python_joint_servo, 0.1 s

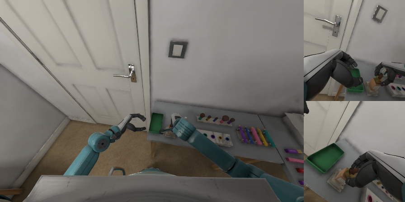R joints 14 24 -48 118 -8 -88 60, 386 -123 105, 0 0 -100, 99 -15 0, 36, tips 15 21 125, 21 72 125, 4 73 125. L joints -12 19 -18 120 44 -35 37, 367 49 172, 8 -88 -47, -100 -9 0, 38, tips 15 -21 124, 21 -73 125, 4 -74 125. Torso joints 387. Base. Camera 119 1 678, 63 1 -78, 1 -100 0
right.servo_j([0.252, 0.417, -0.844, 2.064, -0.142, -1.531, 1.047])
right.gripper.move(0.036)
right.move_thumb(0.015, 0.021, 0.125)
right.move_index(0.021, 0.072, 0.125)
right.move_middle(0.004, 0.073, 0.125)
left.servo_j([-0.216, 0.330, -0.317, 2.086, 0.773, -0.612, 0.654])
left.gripper.move(0.038)
left.move_thumb(0.015, -0.021, 0.124)
left.move_index(0.021, -0.073, 0.125)
left.move_middle(0.004, -0.074, 0.125)
torso.move(0.387)
base.move(0.000, 0.000, 0.000)

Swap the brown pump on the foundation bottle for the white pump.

right.servo_j([0.253, 0.416, -0.846, 2.063, -0.143, -1.533, 1.045])
right.gripper.move(0.027)
right.move_thumb(0.015, 0.027, 0.124)
right.move_index(0.021, 0.068, 0.125)
right.move_middle(0.004, 0.068, 0.125)
left.move_thumb(0.015, -0.020, 0.124)
left.move_index(0.021, -0.074, 0.125)
left.move_middle(0.004, -0.073, 0.125)
